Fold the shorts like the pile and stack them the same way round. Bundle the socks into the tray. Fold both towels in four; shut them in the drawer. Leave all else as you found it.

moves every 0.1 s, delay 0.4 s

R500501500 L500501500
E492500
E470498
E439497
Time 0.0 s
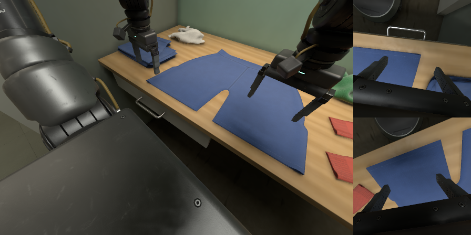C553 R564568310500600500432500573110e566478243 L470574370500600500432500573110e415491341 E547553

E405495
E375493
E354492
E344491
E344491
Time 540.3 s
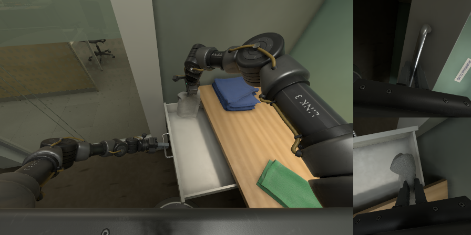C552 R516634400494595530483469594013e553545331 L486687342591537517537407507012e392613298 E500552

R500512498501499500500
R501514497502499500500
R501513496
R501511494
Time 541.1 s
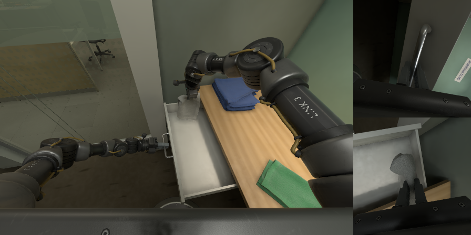C552 R517640398494595532482467593012e555548331 L486687342591537517537407507012e392613298 E500552

R503505486
R502505487
R503505487501500500500
R503506486
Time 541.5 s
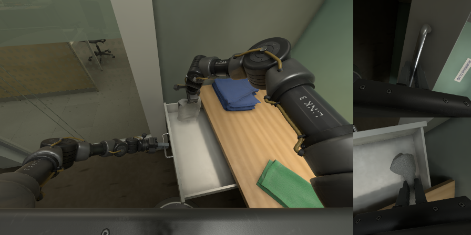C552 R518643393494594534483466592012e560547331 L486687342591537517536407507012e392613298 E500552

R503505486502499501500
R502504486e513502500
R502503486
R502503487501500500500
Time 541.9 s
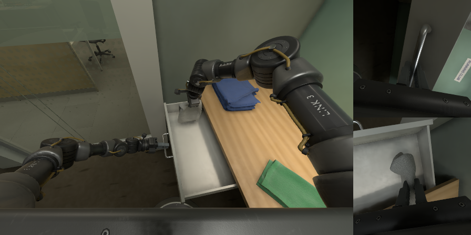C552 R519645387494594534483465592012e565547331 L486687342591537517536407507012e392613298 E500552

R502503489
R502503492501500500500
R501502496
hold
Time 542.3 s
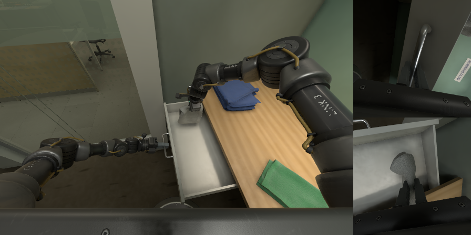C552 R520645382493593536483463591012e569547331 L486687342591537517536407507012e392613298 E500552

hold
R500501500501500500500
hold
hold
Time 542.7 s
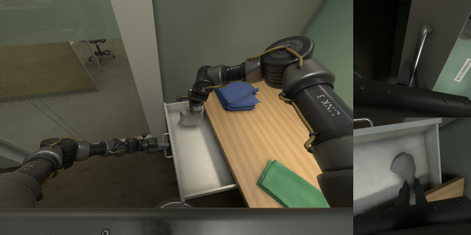C552 R520646379493593536483463591012e570547331 L486687342591537517536407507012e392613298 E500552

hold
hold
hold
hold
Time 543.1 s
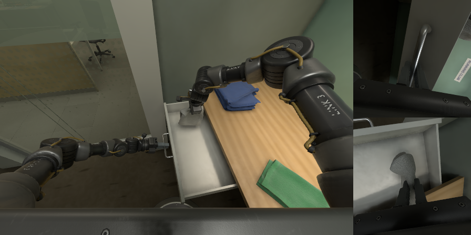C552 R520646379493593537483463591012e571547331 L486687342591537517536407507012e392613298 E500552

R500504500
R500508500
R500513499
R500516498502500500500
R501517496
R501516496502500500500
R501515495502499501500
R501514493503499501500
